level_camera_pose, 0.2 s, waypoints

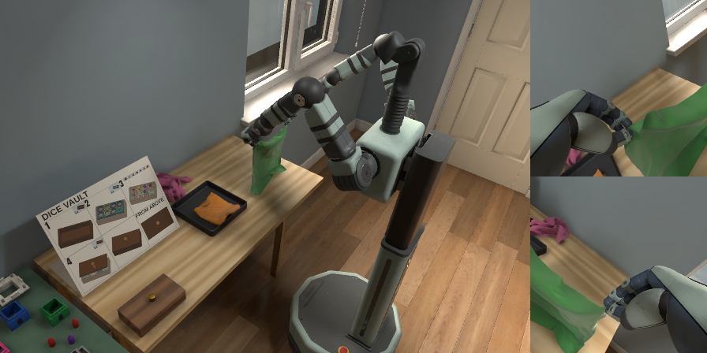R 167 951 1594, -19 92 -34, -86 1 50, 0, tips 13 38 102, 20 43 105, 4 41 103, -8 36 47. L 29 951 1413, 23 93 29, 76 1 -64, 0, tips 13 -36 103, 20 -46 104, 6 -45 104, -8 -36 47. Base. Camera 1194, 5 62 79, 100 -8 0
R542738649481592466414501550000t500500500i500500500m500500500r500500500 L507738603523593529576501436000t500500500i500500500m500500500r500500500 B500500500

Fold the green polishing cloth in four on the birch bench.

Rt501508496i499496498m500497498r500499501 Lt501492496i499505498m499505497r500501501
